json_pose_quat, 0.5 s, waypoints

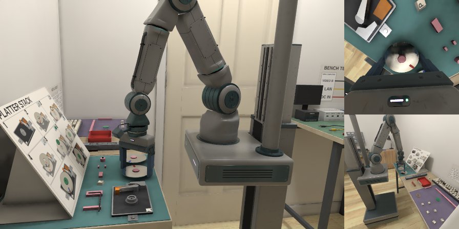R 366 128 19, 1 0 -100, 83 -56 0, 97. Base. Camera 336 955 391, -10 -97 -22, -100 9 4
{"arm": {"position": [0.366, 0.128, 0.019], "rotation": [0.000, 0.882, 0.471, 0.003], "gripper": 0.097}, "base": [0.000, 0.000, 0.000]}

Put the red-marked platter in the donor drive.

{"arm": {"position": [0.366, 0.129, 0.035], "rotation": [-0.001, 0.890, 0.455, 0.007], "gripper": 0.090}}
